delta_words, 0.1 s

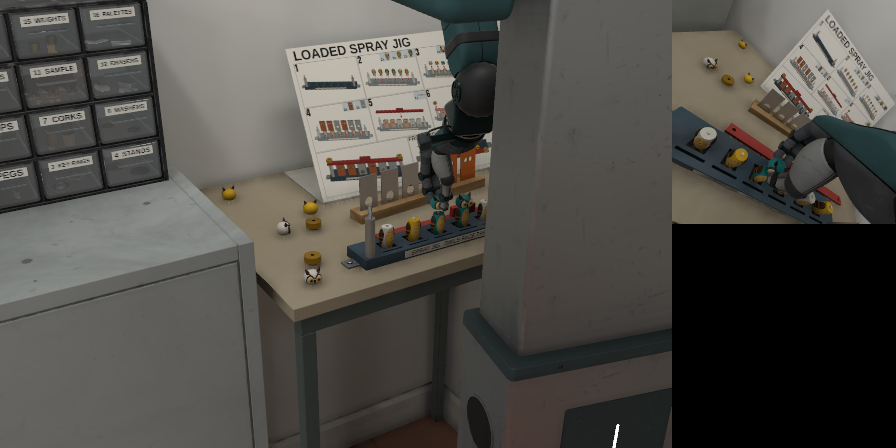R 160 475 1120, 6 100 1, -30 1 95, 17, tips 16 30 124, 23 64 126, 6 62 125. Base. Camera 551, -1 42 91, 100 2 0

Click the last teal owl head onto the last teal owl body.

R right 1 down 1 near 1 tipaway 1 ccw 1 tipright 1 close 15t502518494i499490497m501493497 B500500500
